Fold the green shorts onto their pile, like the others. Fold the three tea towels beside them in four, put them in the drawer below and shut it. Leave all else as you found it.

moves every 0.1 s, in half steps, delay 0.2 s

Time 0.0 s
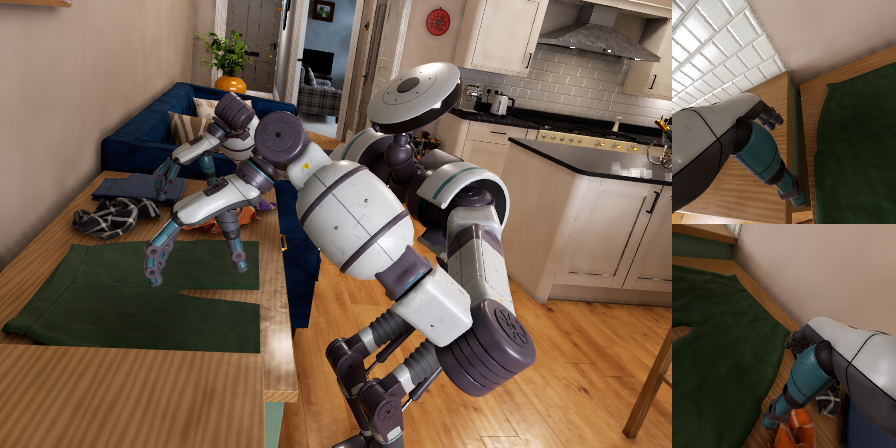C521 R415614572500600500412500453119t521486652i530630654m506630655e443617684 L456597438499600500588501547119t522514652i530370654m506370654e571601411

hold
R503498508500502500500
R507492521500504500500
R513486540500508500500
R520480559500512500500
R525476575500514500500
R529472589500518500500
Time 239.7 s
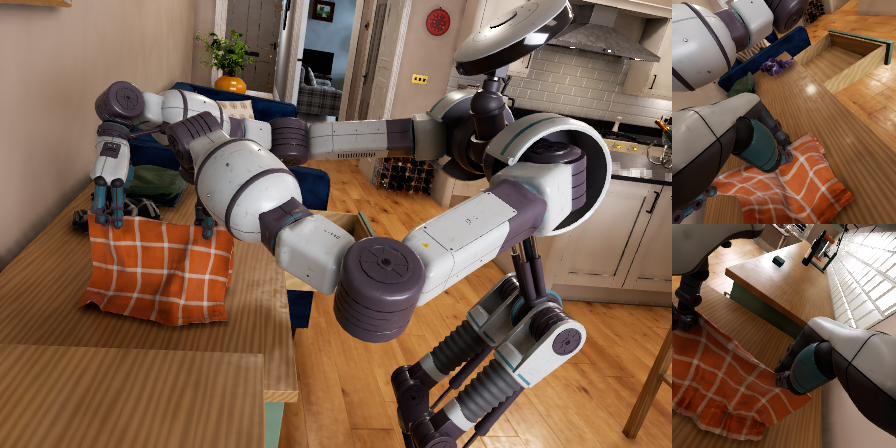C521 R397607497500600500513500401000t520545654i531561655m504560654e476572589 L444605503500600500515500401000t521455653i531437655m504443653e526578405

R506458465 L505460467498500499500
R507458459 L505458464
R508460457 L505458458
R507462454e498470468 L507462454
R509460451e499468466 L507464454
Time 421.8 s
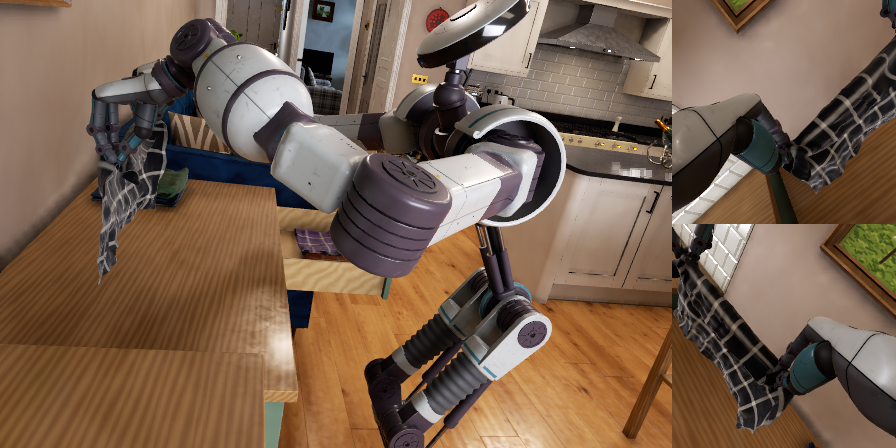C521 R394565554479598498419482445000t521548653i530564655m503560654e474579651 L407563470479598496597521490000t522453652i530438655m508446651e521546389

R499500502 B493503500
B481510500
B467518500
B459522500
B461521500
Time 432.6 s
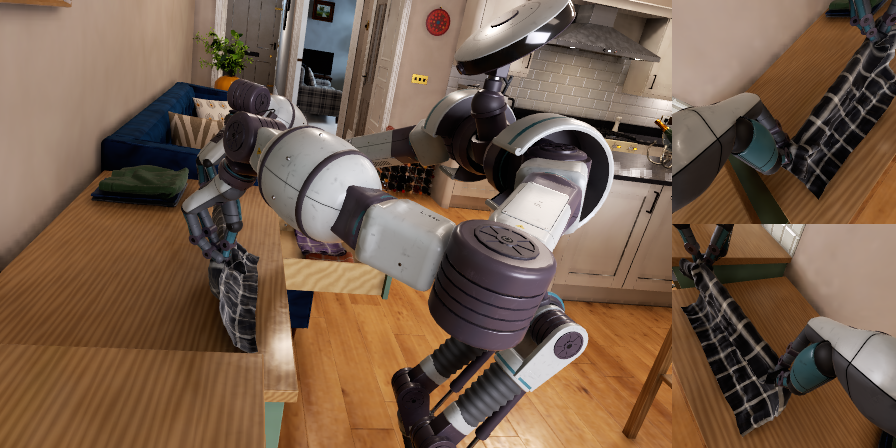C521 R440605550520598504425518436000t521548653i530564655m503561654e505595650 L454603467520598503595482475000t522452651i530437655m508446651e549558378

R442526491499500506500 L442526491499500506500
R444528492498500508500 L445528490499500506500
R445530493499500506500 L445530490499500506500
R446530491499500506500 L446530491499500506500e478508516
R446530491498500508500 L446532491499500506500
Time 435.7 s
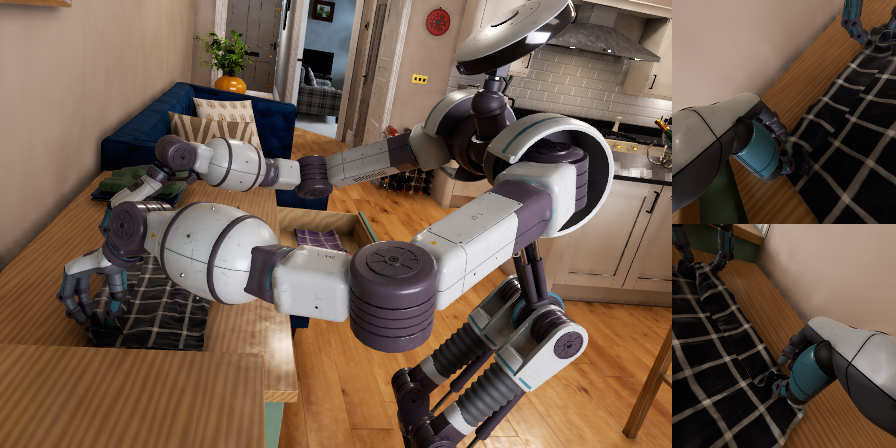C521 R390642541500600500423500436041t521527653i530589655m506588655e497605627 L403640458500600500597500475042t521475653i530412655m506414655e529576397

Lt500499500
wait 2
R497502501
R496502500 L498502499
R496502500 L496502498
R496502500500502500500 L495502497
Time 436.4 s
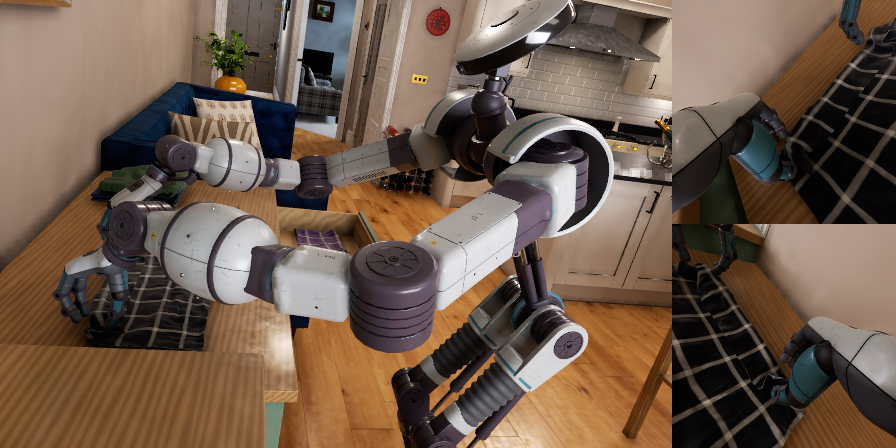C521 R389642541500600500423500436046t521525653i529591654m506591655e497605626 L403640458500600500597500475045t521475653i530409654m506409654e529576397

R496502500
R496502500 L496502500
R496502500 L496502500
R496502500 L496502498500498500500
R496502500 L496502498
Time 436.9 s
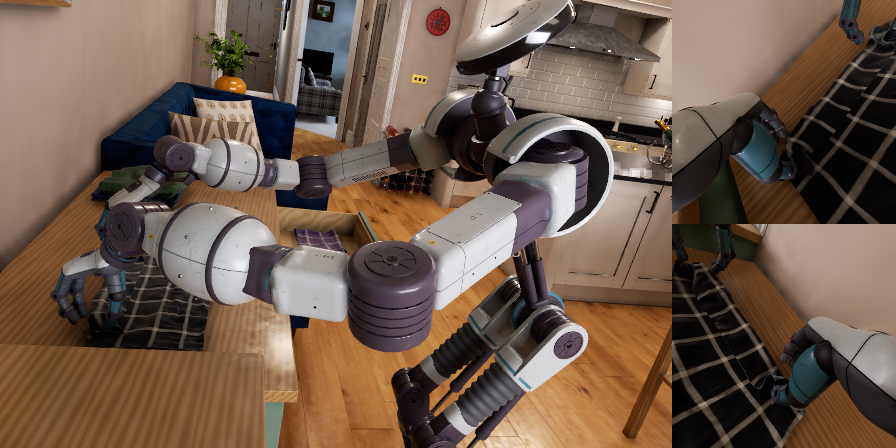C521 R388642541500600500423500437046t521525653i529591654m506591655e497605626 L402641458500600500597500475045t521475653i530409654m506409654e528577398

R496502498 L496502498
R496502498 L496502498
R496502498 L496502498
L496502498
hold
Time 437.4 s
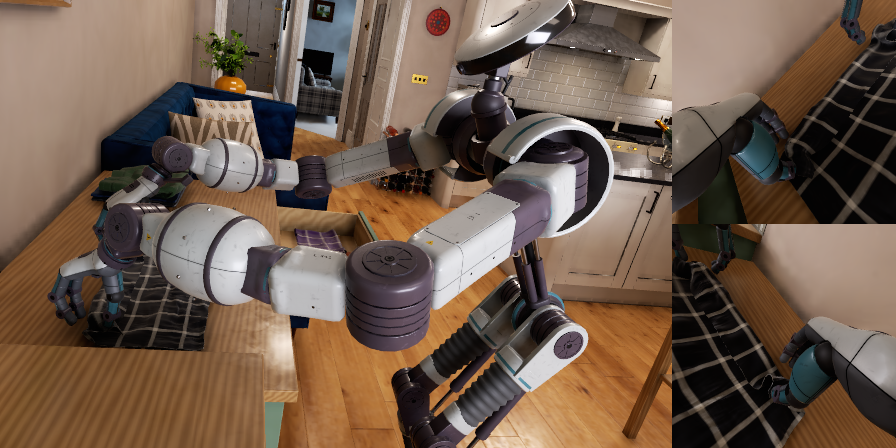C521 R387643541500600500423500437046t521525653i529591654m506591655e496605625 L401641458500600500597500476045t521475653i530409654m506409654e528577398

R499500502
hold
hold
hold
R500484500 L500484500
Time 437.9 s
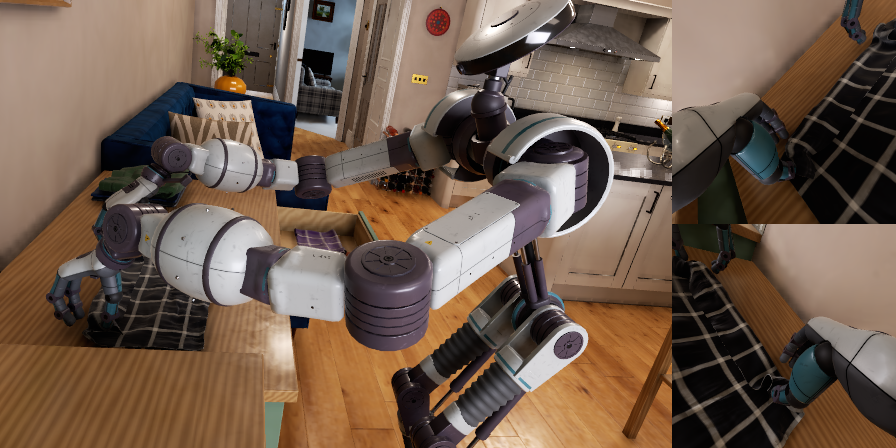C521 R387643541500600500423500437046t521525653i529591654m506591655e496605625 L401641458500600500597500476045t521475653i530409654m506409654e527577398

R500466500500502500500 L500466500
R500444500 L498444499499498502500e496470494
R503436499500504500500 L500438500500496500500
R503438499500508500500 L502442501499494502500
R509454500500512500500 L507458504499490502500
R526468502498516504500 L522472509500488504500
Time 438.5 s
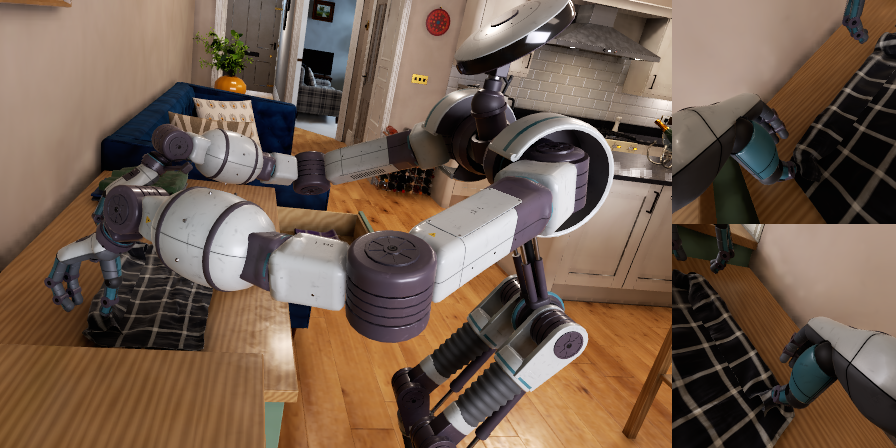C521 R387631541499600500421499439046t521525653i529591654m506591655e494600625 L401629458499600500597501477045t521475653i530409654m506409654e527571397

R545476505497522505500 L539478515502486505500
R572484507497524505500e533518550 L563486521501484507500
R590484507497524505500 L580488524499484506500e541498463
R598492509498522504500 L588492526500486504500e543498463
R593496507496518503500 L583496526501488503500e537502471
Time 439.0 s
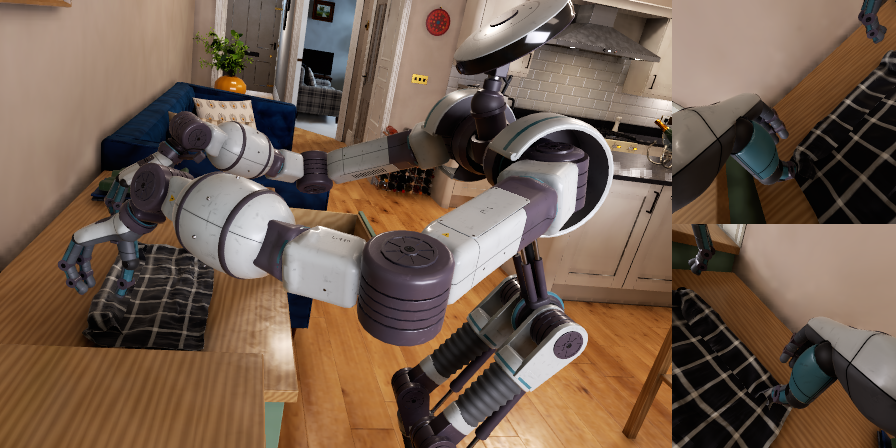C521 R401623542495600498410494456046t521525653i529591654m506591655e501604636 L413623462494600500599506491045t521475653i530409654m506409654e535571390

R576498505497514501500 L567500523501490503500e528504480
R555502503500510500500 L548502515500492500500
R528504503 L525502508500496500500
R509502500
hold
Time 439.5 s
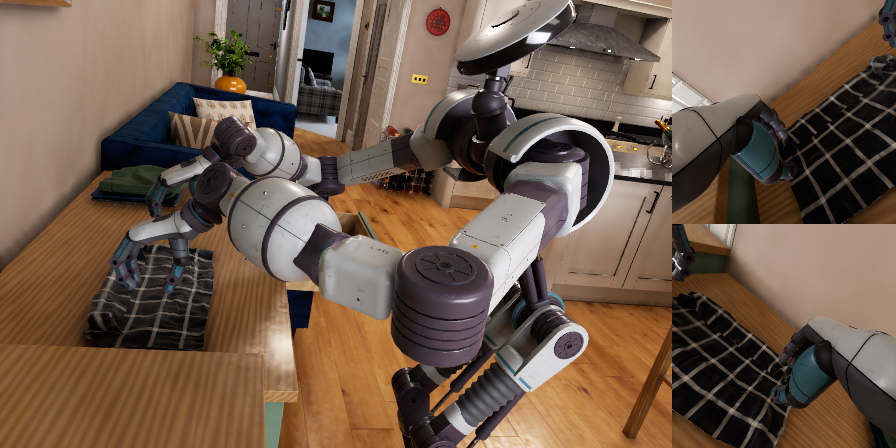C521 R418622544491600497406491467046t521525653i529591654m506591655e508608644 L428622466490600499600510499045t521475653i530409654m506409654e542571384

hold
R496510500498500504500 L496508500501500503500
R488520501496500509500 L489518499500500509500
R480536504495500515500 L483534498499500515500
R472544506493502519500 L476542499499498520500
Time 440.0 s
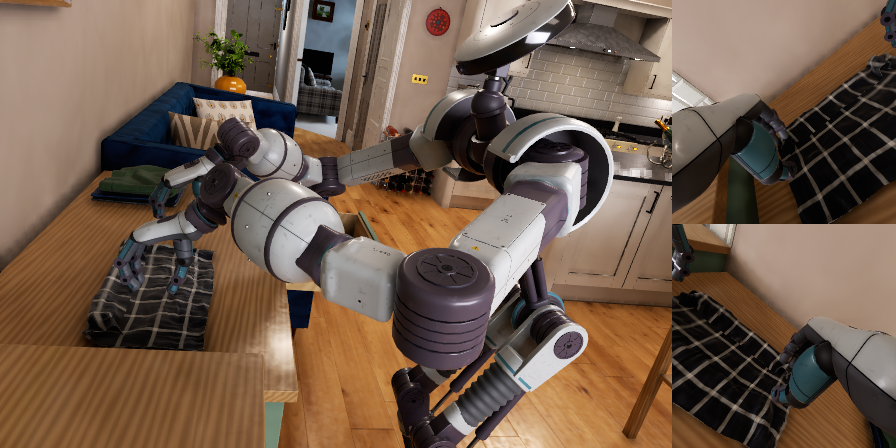C521 R417624544490599497406490467046t521525653i529591654m506591655e510609644 L428624467489599500599511500045t521475653i530409654m506409654e542573384

R467556508491502522500 L471554499501498525500
R462560508491502527500 L470558498502498528500
R464560509491504527500 L470556496500498527500e512550511
R468552506492502525500 L472548497499498524500e510544512
R475538505493502519500 L479536498499498520500e508538511
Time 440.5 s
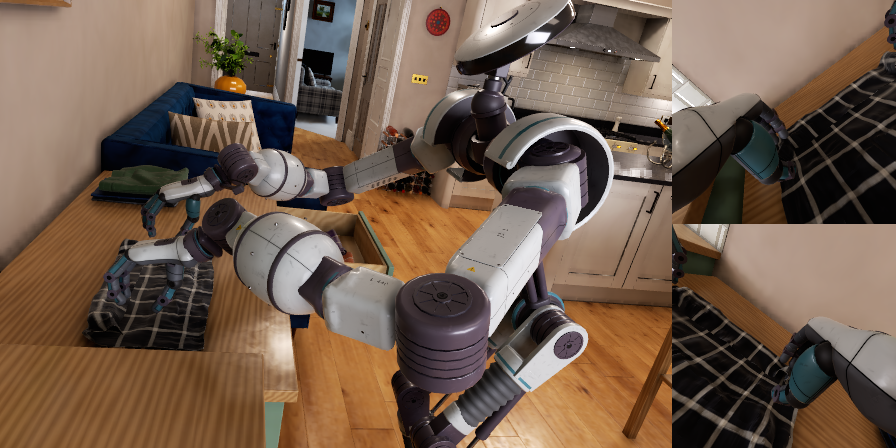C521 R408637545472595491409470470046t521525653i529591654m506591655e519619646 L420636466470595500595530501045t521475653i530409654m506409654e545585386

R485528504495502513500 L487528500500498513500
R493514501 L493512501
R498506499498500504500 L497504501501500503500
hold
hold
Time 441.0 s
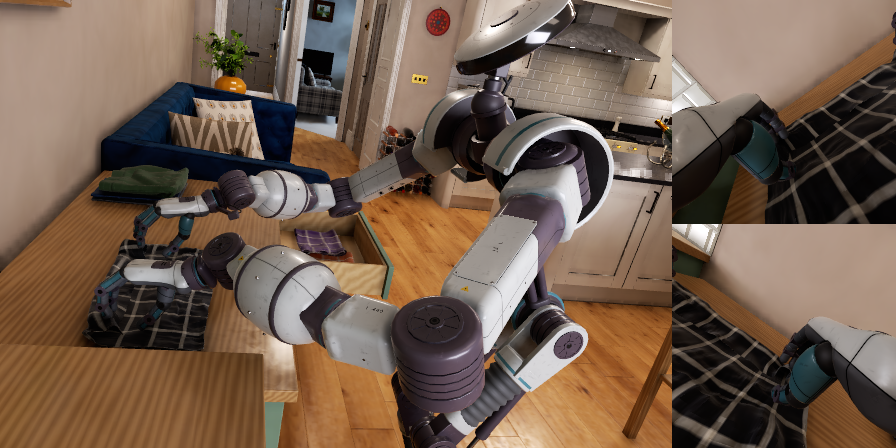C521 R403644545460591487413458473046t521525653i529591654m506591655e524624645 L415643466459591499591541502045t521475653i530409654m506409654e546591388

R494500499 L496500498
R487500498e489492499 L492500498
R481500497 L484500496
R474500498 L479500496
R469502495502500501500 L473500495
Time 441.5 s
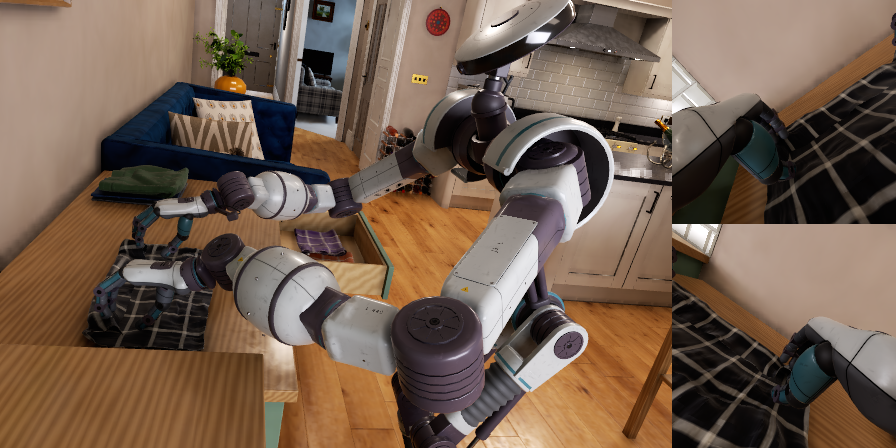C521 R402644545460591487414458473046t521525653i529591654m506591655e522623644 L414643466458591499591542502045t521475653i530409654m506409654e545591389

R466498496 L470502496
R466500496 L469502495499498502500
R466500496 L469500495e483496512
R466498496 L468500493
R465498498 L468498493
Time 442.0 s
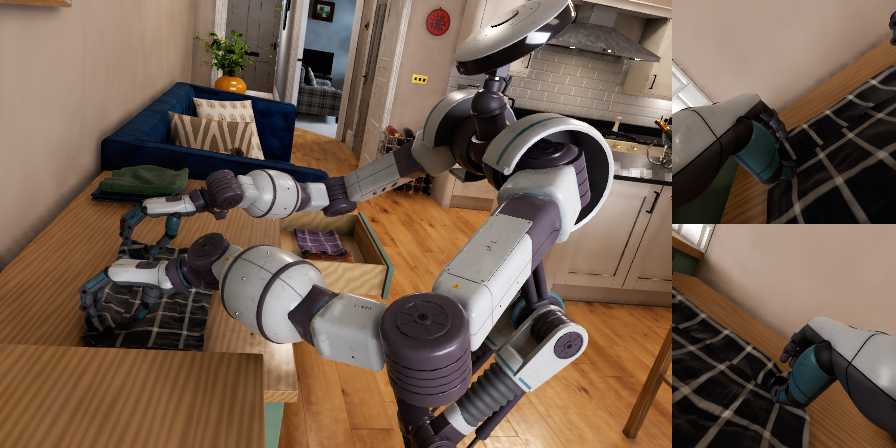C521 R392644544460591487414458472046t521525653i529591654m506591655e517622640 L406643464458591499591542502045t521475653i530409654m506409654e541591392

R468498497500502500500 L469498495
R470494496 L467494495
R471492499 L468492493
R470488501 L468490493
R471486499 L465488494e481488511
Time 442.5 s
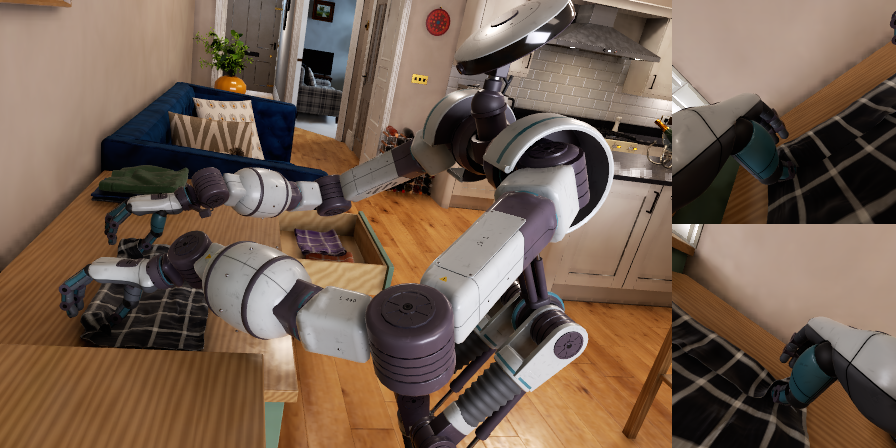C521 R385644544460591488413458473046t521525653i529591654m506591655e512620635 L398642463458591499591542502045t521475653i530409654m506409654e537590395

R471488499 L465488494e479486512
R470490501 L466490492e480488512
R470490501 L466490492e482490513
R470492501 L466492492e484492514
R469494500 L469498491e484494514
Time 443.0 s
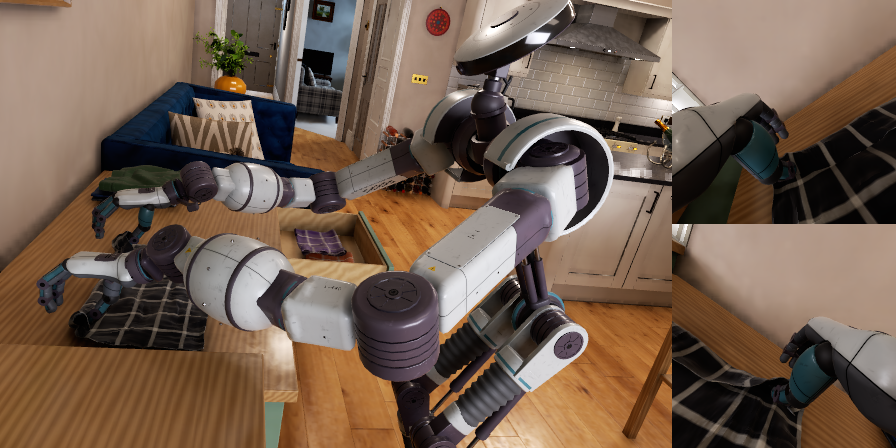C521 R377641544460591488413458473046t521525653i529591654m506591655e507617631 L389639461458591499591542502045t521475653i530409654m506409654e531587399

R468500502 L469500491
R468506502 L467504490
R465506503 L468506488
R465508503 L468508488
R465508503 L469508486
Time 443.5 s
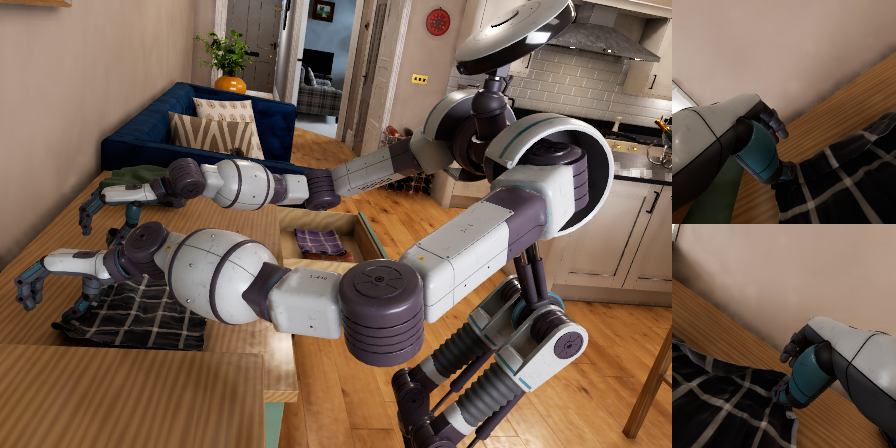C521 R369640544460591488413458473046t521525653i529591654m506591655e503614627 L380639459458591499591542502045t521475653i530409654m506409654e526586403

R465506503e481484484 L469508486
R464506504 L469508486
R464506504 L468506488e481492520
R465504503 L469504486e481490520
R465504503 L468504488e480492521
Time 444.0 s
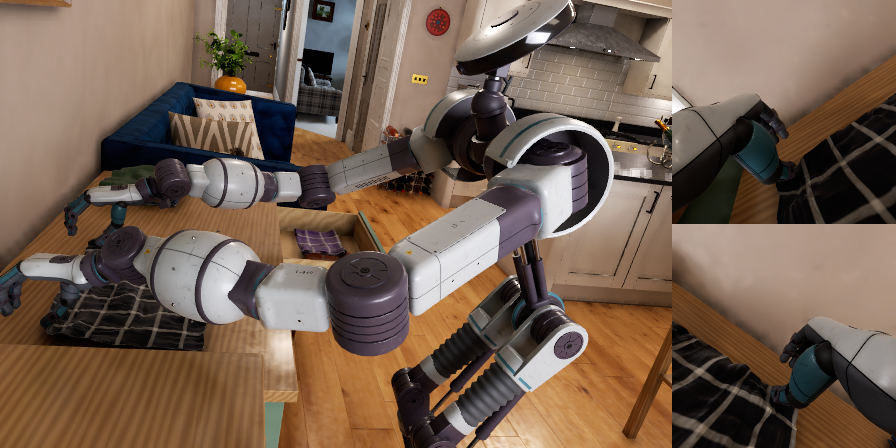C521 R359642545460591488413458473046t521525653i529591654m506591655e498610622 L372641455458591499591542502045t521475653i530409654m506409654e522585408

R466504505 L468506488
R467506503 L468504488
R470502503 L471502490
R474500503 L476502490
R480500504 L481502493
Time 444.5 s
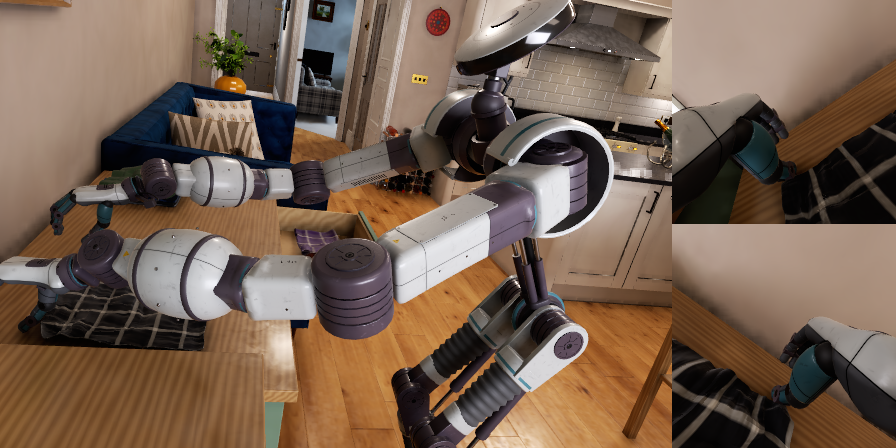C521 R350644545460591487413458473046t521525653i529591654m506591655e493606616 L364642452458591499591542502045t521475653i530409654m506409654e516584415

R484498501 L487500495
R493502501 L495502497
hold
L500500500
hold
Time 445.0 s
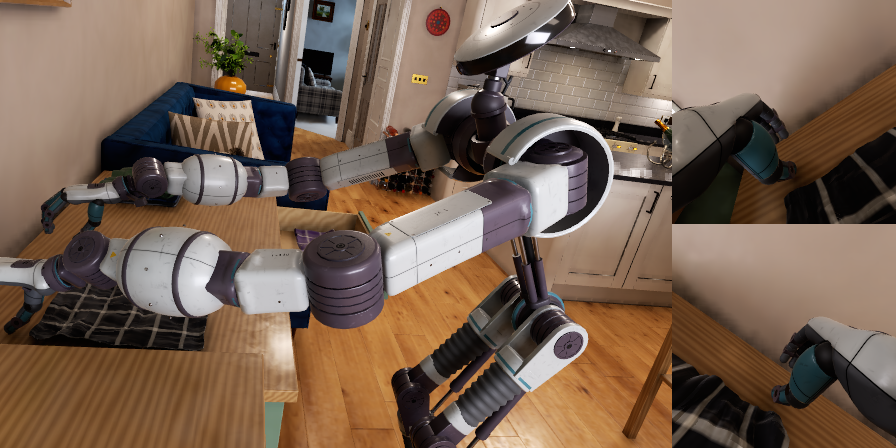C521 R346644546460591488413458473046t521525653i529591654m506591655e492604613 L360643451458591498591542502045t521475653i530409654m506409654e514583417

R500498500t500499500i501502501m500501500 L501498503500502500500t500502500i500498500m500498500
R504490497501496498500t500495500i501505501m500505500 L507490504501504498500t500506500i500495500m500495500
R508480493502492496500i500505500 L516476508500508496500
R516464486504486493500 L528458512500516491500t500504500e506446465
R523454480505480489500 L538448519499522488500e506430461
R526450480506474487500 L548448524501526485500e512426459
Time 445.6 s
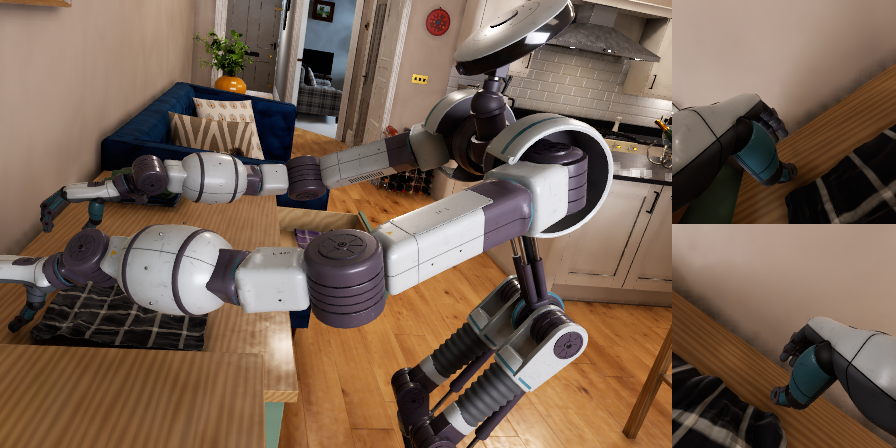C521 R347642545462592487414460469054t521521653i530595655m506596655e491601615 L362640452460591500591540498055t521480653i530405654m506405654e515578413

R527460478505472485500 L556456531500528482500e512432463
R527472473506470487500 L558466536498530486500e515444465
R525480472507468490500 L560478541497534487500
R525486472509466491500 L563486543496534487500
R525484472509466491500 L562484547496534487500
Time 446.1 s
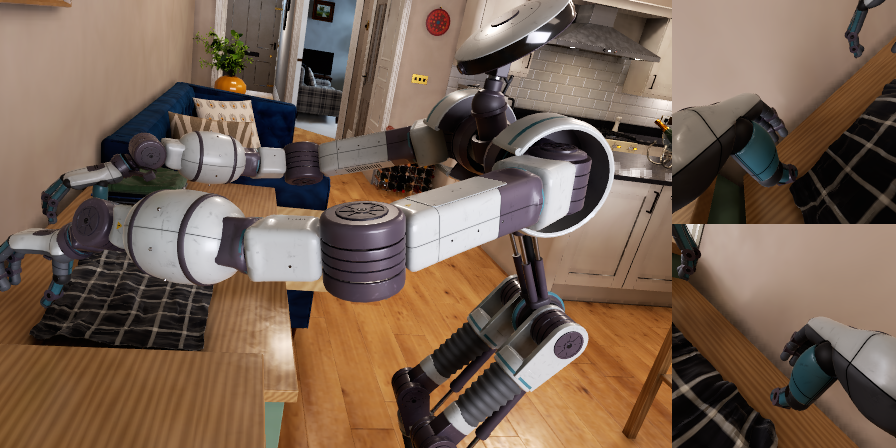C521 R355632538475596485421471447056t521520653i530596654m506596655e487592617 L376629460471596506592530475056t521480653i530404654m506404654e519563404

R526486471507468490500 L563486548496534487500
R525488472507468490500 L564488550496534489500e508492488
R525492472509468491500 L563490552496534489500e506494492
R523492471509468491500 L561492553497532487500e501498498
R524498470509468491500 L559496552496532487500e499502502
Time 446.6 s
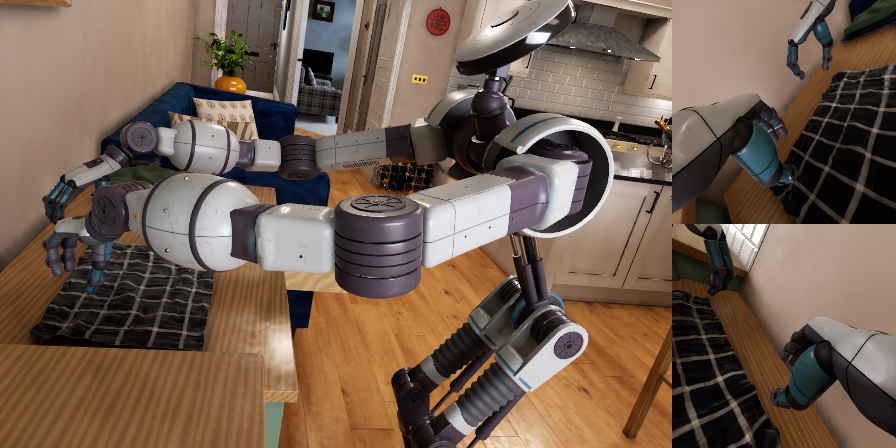C521 R362628531487598486439481423056t521520653i530596654m506596655e483586610 L393626472482598508583519448056t521480653i530404654m506404654e522560400

R525498468508468493500 L556500553495534488500e495504506
R525500468507470495500 L553502551496534491500e494508508
R528504467506470496500 L553504551496534494500e494510508
R528510467508470497500 L553508551496534496500e493512510
R529516465507470499500 L552514553496536496500e491514513
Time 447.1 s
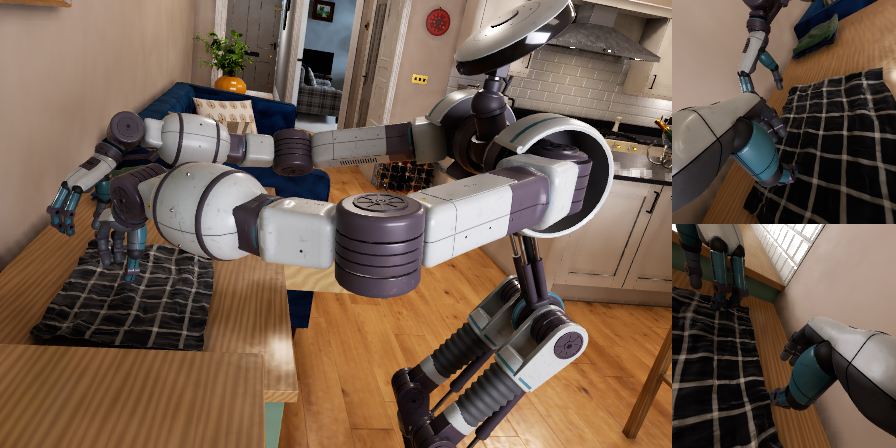C521 R369628523495599491462490408056t521520653i530596654m506596655e479582599 L408625486493600507565510425056t521480653i530404654m506404654e521561401

R527520464505470498500 L549518554496534496500
R527524464505472498500 L547524553496534496500
R526526462508472497500 L546528555496534496500
R525530463508472497500 L545530552496534496500
R525528463507472499500 L540528549497530496500e482514527
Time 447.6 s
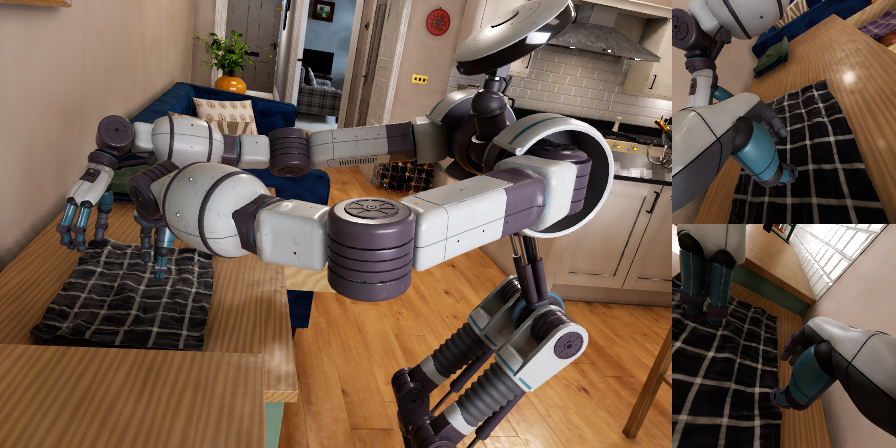C521 R377633514498600495489495401056t521520653i530596654m506596655e478580587 L421630499497600503539504408056t521480653i530404654m506404654e518565405

R522528471504476500500 L533528541496526498500
R516522477504482500500 L524522532496520498500
R512516486503488499500 L518516522499514497500
R506508492503494499500 L508508511
R502502496
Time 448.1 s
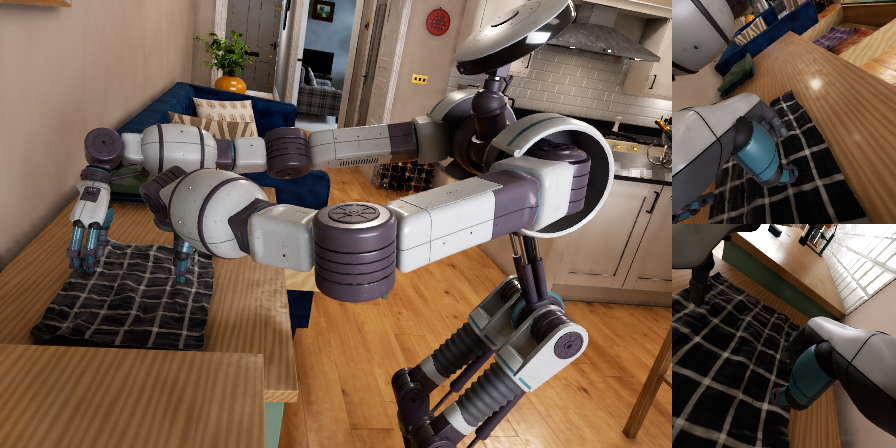C521 R383640506500600499511500401056t521520653i530596654m506596655e478577574 L431637510500600500516500401056t521480653i530404654m506404654e515569411

L500500500500500500500
hold
hold
R500504500 L500502500
R500508500 L500508500
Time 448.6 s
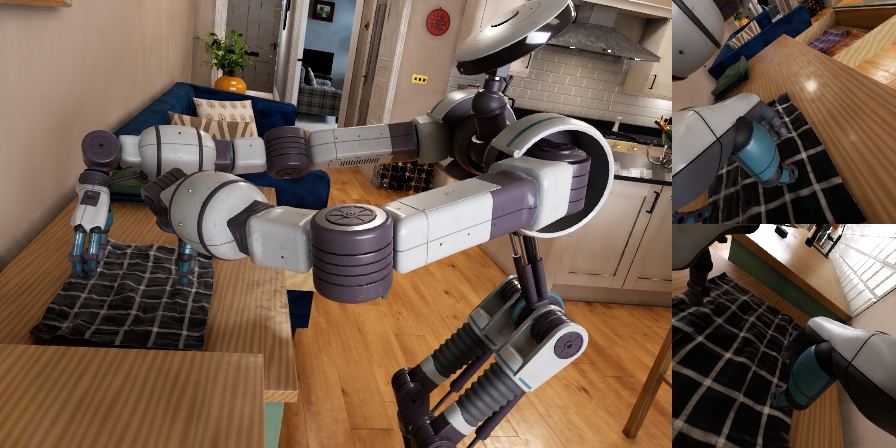C521 R383640506500600500512500401056t521520653i530596654m506596655e478576573 L431638511500600501515501401056t521480653i530404654m506404654e514569411

R501514498 L501514498498500499500
R501516498 L502518496498502499500
R503520499 L502520496
R503522499 L502522496
R504522497 L499522497499502502500
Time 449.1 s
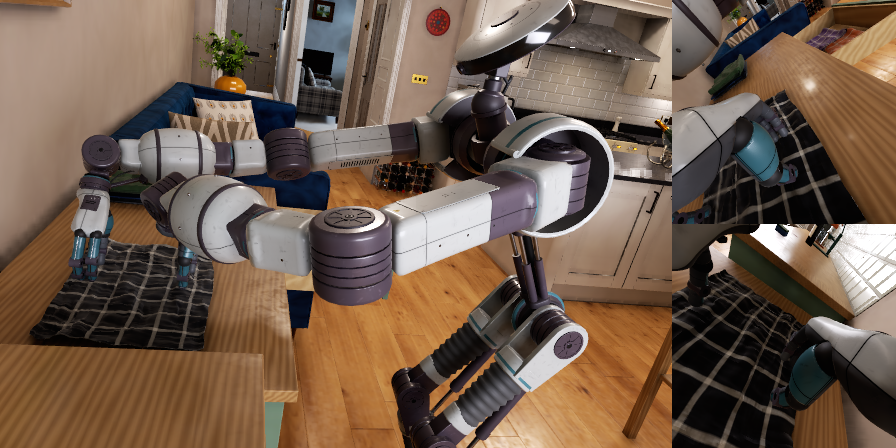C521 R383644506500600500511500401056t521520653i530596654m506596655e478578572 L431641510501600500514500401056t521480653i530404654m506404654e515571412

R502518496 L499518497
R501514498 L501514498
R501510498 L501510498e500498500
L501506498
hold
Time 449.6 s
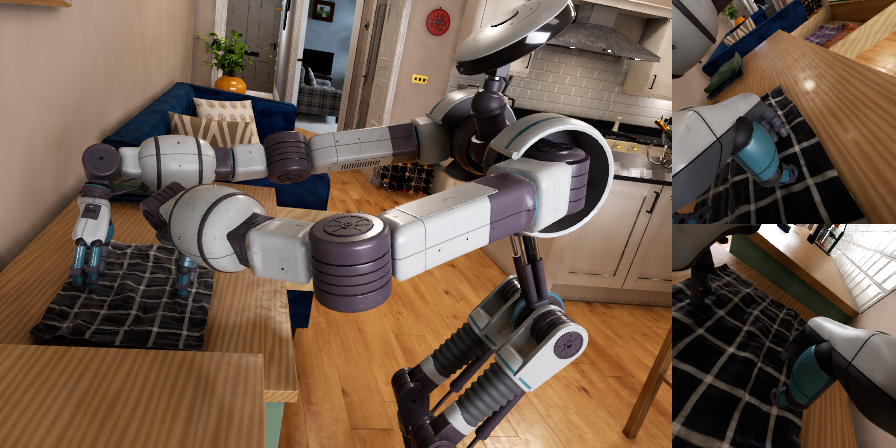C521 R384648505500600500511500401056t521520653i530596654m506596655e479579570 L431646510500600499513499401056t521480653i530404654m506404654e515573412

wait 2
R500502500 L500502500
R500506500 L500506500
R500508500 L500508500
R500510500 L500508500
R500510500 L500508500
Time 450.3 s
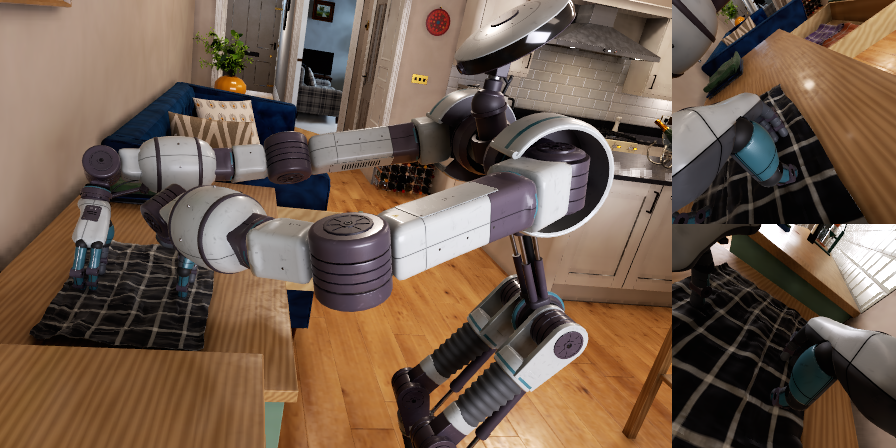C521 R384649505500600500512500401056t521520653i530596654m506596655e479579569 L431647510500600499513499401056t521480653i530404654m506404654e515573412

R500510500 L500510500
R499508502 L500510500
R499510502
Li500499501m500499501
Ri501500500m500501500
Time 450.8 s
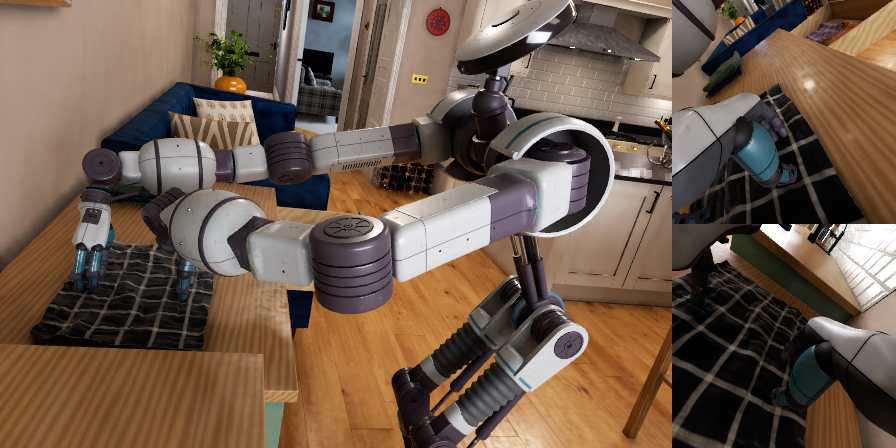C521 R384650505500600500512500401056t521520653i529596654m506596655e479579568 L431648510500600500513500401056t521481653i530405654m506404654e515574412

hold
Li500498500
Ri500500501 Lm500498500
Lt500499500
R499512502
Ri500501500 Li499498500m499498501
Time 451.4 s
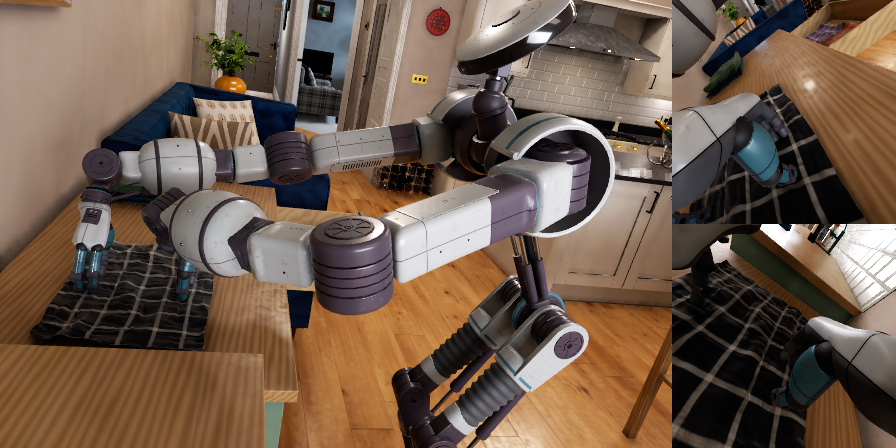C521 R384650505500600500511500401056t521520653i530596655m506596654e479579568 L431648510500600500513500401056t521481653i530405655m506404654e515574412

R499512502503502499500
Li500497500
L498510499m500498501
hold
Ri501501500 L498510499501500498500t501499500
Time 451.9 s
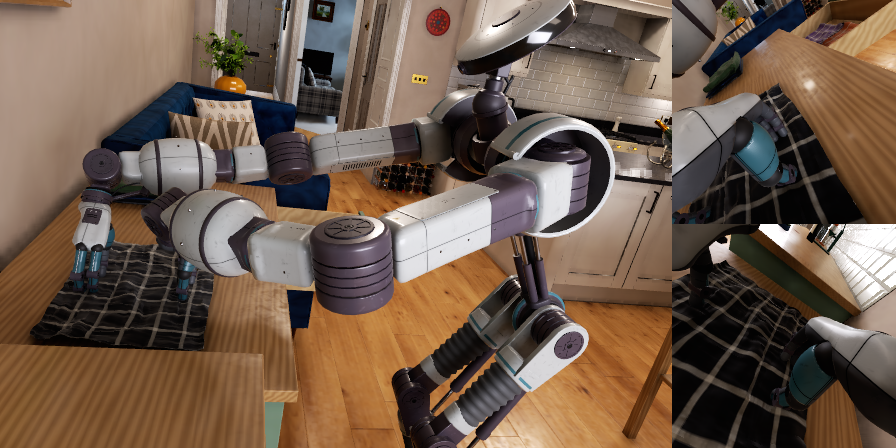C521 R384650505500600500511500401056t521520653i530596655m506597655e479579568 L432648510499600500513500401057t521480653i530403654m505404654e515574412

Rm500499500 Lt501499501i500499501
Rt501500500 Li500500501
Li500502500
Lt501500500
L500510500498500499500
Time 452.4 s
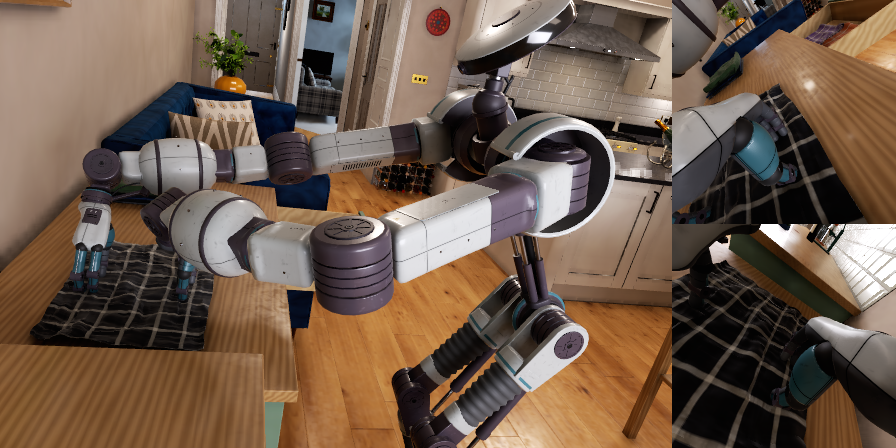C521 R384650505500600500511500401056t521520653i530596654m506596654e479579568 L431647510500600500513500401057t521480654i530402655m505403655e515574412

Ri500501501
Lm501499501
Rt501499501
Ri500502500
Rt500499500 L499512497
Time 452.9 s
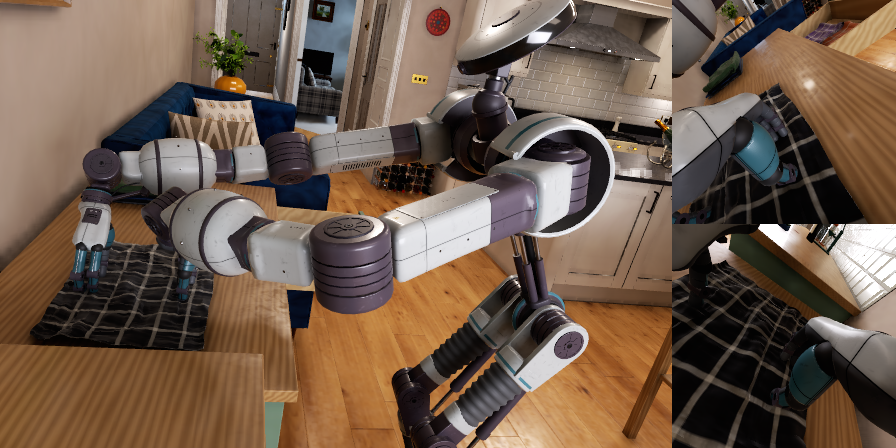C521 R384650505500600500511500401056t522520653i530596655m506596654e479579568 L431647510499600500513500401056t522480654i530404655m506404654e515574412

Rt500500499m500501500
hold
L500512500
hold
Rt500501500i501500500m500499500 Lt500499500i500501500m500500501
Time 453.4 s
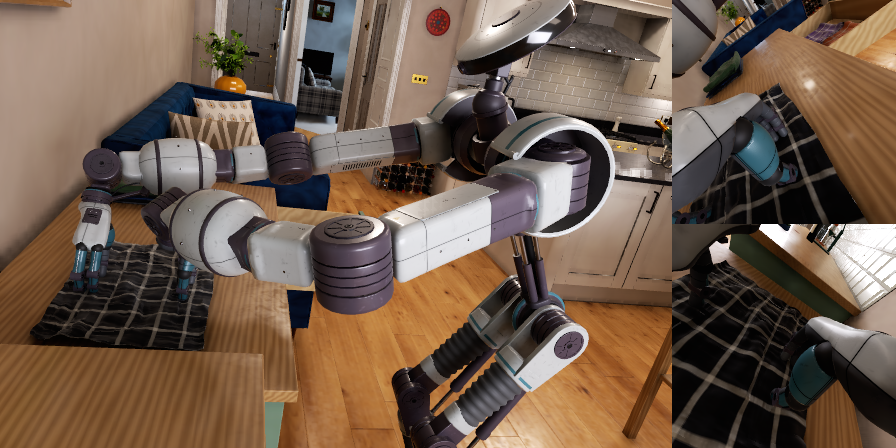C521 R384650505500600500511500401056t522520653i530596655m506596654e479579568 L431647510499600500513500401056t522480654i530404655m506404654e515574412

Rt500504501i500496500m500495500 Lt499495500i500505500m500504500
Ri500495500 L501510498m500505500
Rt500505500m500495500 Lt500495500i500505500
Rt500505500i500495500m500495500 Lt500495500i500505500m500505500
R497510501t500505500i500495500m500495500 Lt500495500i500505500m500505500
Rt500505500i500495500m500495500 Lt500495500i500506500m500505500
